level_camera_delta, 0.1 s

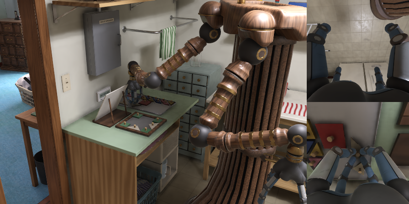R -147 915 2152, 0 100 0, -96 0 -26, 24, tips 0 -22 179, 22 0 179, 0 22 179, -22 0 179. L 539 822 956, 0 100 0, -23 0 97, 195, tips 0 110 179, 110 0 179, 0 -110 179, -110 0 179. Base. Camera 959, 0 39 92, 100 -1 0

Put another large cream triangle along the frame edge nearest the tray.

R500510500500500500490t500506500i494500500m500494500r506500500 L500500500 B500500500
